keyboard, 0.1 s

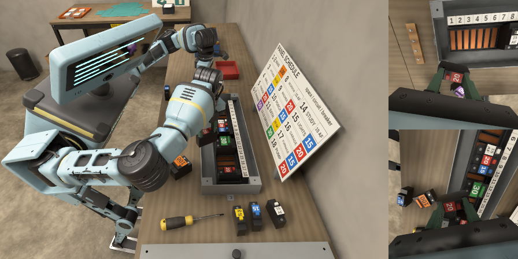R 31 549 583, 0 100 1, 89 0 45, 43. L 36 551 908, -1 100 0, -28 0 -96, 43. Base. Camera 1565, -2 68 73, 100 2 0

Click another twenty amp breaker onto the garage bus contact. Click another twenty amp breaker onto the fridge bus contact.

R> d20 f1 s15 e7 x11 L> d11 s17 e12 x11
